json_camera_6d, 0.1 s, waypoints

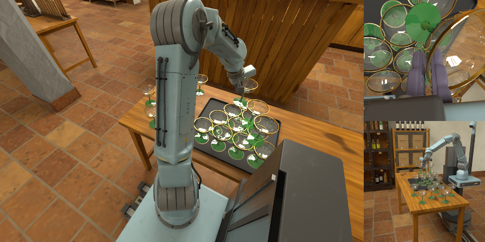R 262 -151 724, 39 53 75, 90 -40 -18, 7. Base. Camera 706, 0 -64 -76
{"arm": {"position": [0.262, -0.151, 0.724], "rotation": [-0.201, -0.747, 0.634, 0.900, -0.395, -0.181], "gripper": 0.007}, "base": [0.000, 0.000, 0.000]}

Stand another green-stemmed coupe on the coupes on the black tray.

{"arm": {"position": [0.286, -0.139, 0.717], "rotation": [-0.198, -0.751, 0.630, 0.905, -0.386, -0.177], "gripper": 0.000}, "base": [0.000, 0.000, 0.000]}
